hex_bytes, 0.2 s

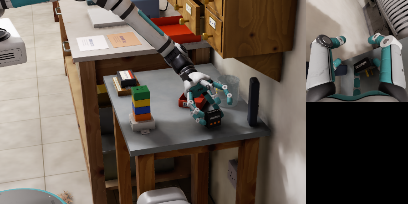R 178 790 1488, 47 49 -74, -10 86 50, 98, tips 0 -56 147, 53 -17 147, 34 46 147, -34 46 147, -54 -17 147. Base. Camera 872, -1 45 89, 100 3 0

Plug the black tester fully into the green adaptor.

7F47AD73880080080065E8008008008008008008008008008097F67F3800800800800800800
